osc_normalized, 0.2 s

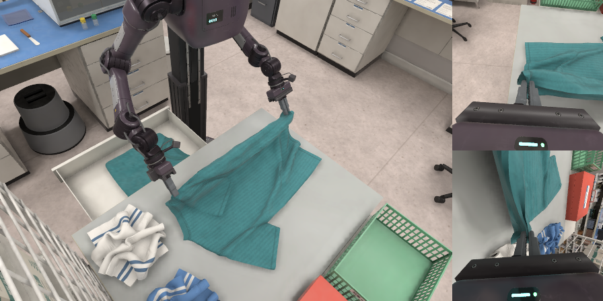R 420 -392 926, 65 7 -75, 75 9 66, 5. L 349 223 925, 64 7 -77, 11 -99 0, 4. Base. Camera 886 -595 1816, -45 41 -79, 60 80 7

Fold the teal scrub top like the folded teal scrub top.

[-0.132, -0.012, -0.138, -0.003, 0.043, -0.012, 0.88, -0.138, -0.013, -0.141, -0.004, 0.043, 0.002, 1.00, 0.000, 0.000, 0.000]
